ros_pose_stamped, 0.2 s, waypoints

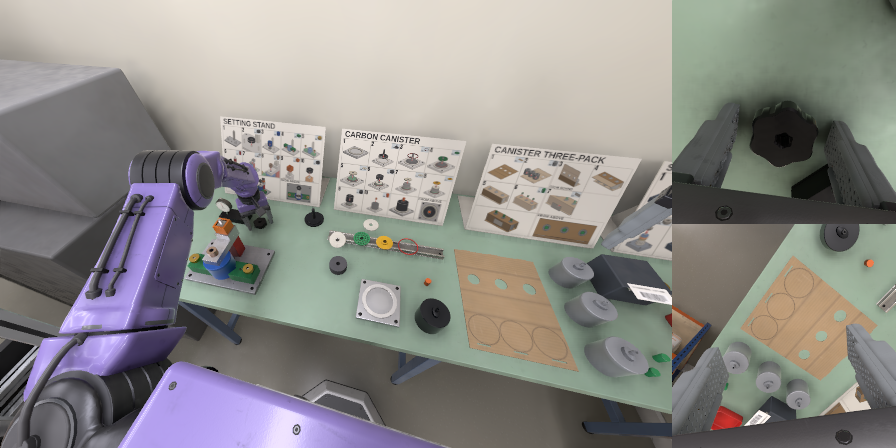R 352 -330 417, 0 0 -100, 64 77 0, 94. L 591 430 17, 0 0 -100, -64 77 0, 69. Base. Camera 125 19 648, 63 16 -76, 24 -97 0
right_pose: {position: {x: 0.3518, y: -0.3299, z: 0.4173}, orientation: {x: -0.342, y: -0.940, z: 0.000, w: 0.000}}
right_gripper: {position: 0.0940}
left_pose: {position: {x: 0.5912, y: 0.4295, z: 0.0165}, orientation: {x: -0.343, y: 0.940, z: 0.000, w: 0.002}}
left_gripper: {position: 0.0688}
base: {forward: 0.0000, left: 0.0000, turn_left: 0.000}

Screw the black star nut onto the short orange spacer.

right_pose: {position: {x: 0.3519, y: -0.3297, z: 0.4174}, orientation: {x: -0.342, y: -0.940, z: 0.000, w: 0.000}}
left_pose: {position: {x: 0.5912, y: 0.4297, z: 0.0164}, orientation: {x: -0.343, y: 0.939, z: 0.000, w: 0.002}}
left_gripper: {position: 0.0388}
